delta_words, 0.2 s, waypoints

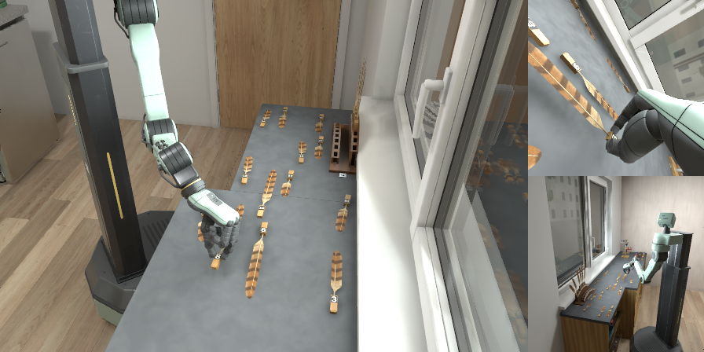R -107 833 856, -6 91 -41, 96 -6 -28, 3, tips 19 38 148, 22 69 150, 8 53 79, -13 49 72. Base. Camera 1643, 0 57 82, 100 -1 0

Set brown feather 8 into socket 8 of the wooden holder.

R right 33 up 18 away 43 tipaway 4 cw 5 tipright 4 close 3t502510498i502490497m500500497r500501497
